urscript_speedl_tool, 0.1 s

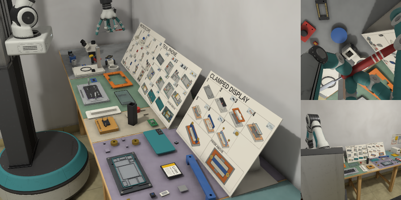R -264 537 2031, 10 99 -4, 28 -7 -96, 7, tips 0 -11 131, 90 -29 145, 6 10 132, -7 10 131, -90 -29 145. Base. Camera 747, 0 46 89, 100 1 0

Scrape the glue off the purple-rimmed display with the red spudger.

speedl(in_tool([-0.087, 0.245, -0.022, -0.30, 0.14, -0.48]), a=5)
rq_move(255)
set_thumb([0.000, 0.000, 0.000])
set_index([0.000, 0.000, 0.000])
set_middle([0.000, 0.000, 0.000])
set_ring([0.000, 0.000, 0.000])
set_little([0.000, 0.000, 0.000])
set_base([0.000, 0.000, 0.00])
